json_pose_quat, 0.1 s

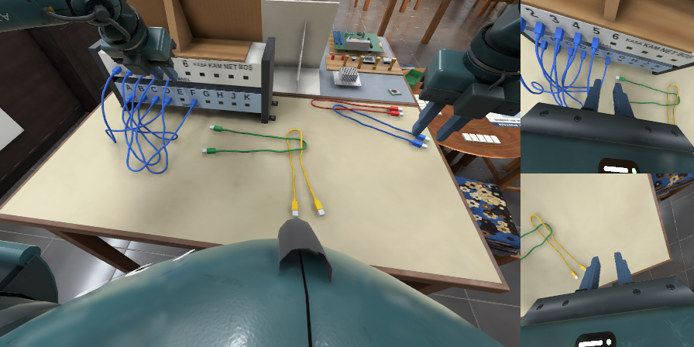R 426 -230 215, 19 -5 -98, -22 -98 1, 27. L 551 286 205, 54 1 -84, 1 -100 0, 23. Base. Head 8 52. Camera 104 11 464, 61 9 -79, 14 -99 0
{"right": {"position": [0.426, -0.230, 0.215], "rotation": [0.015, 0.989, -0.108, 0.096], "gripper": 0.027}, "left": {"position": [0.551, 0.286, 0.205], "rotation": [0.003, -0.959, -0.006, -0.283], "gripper": 0.023}, "base": [0.000, 0.000, 0.000], "head": [0.140, 0.908]}

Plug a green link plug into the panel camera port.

{"right": {"position": [0.452, -0.192, 0.190], "rotation": [0.028, 0.971, -0.216, 0.102]}}
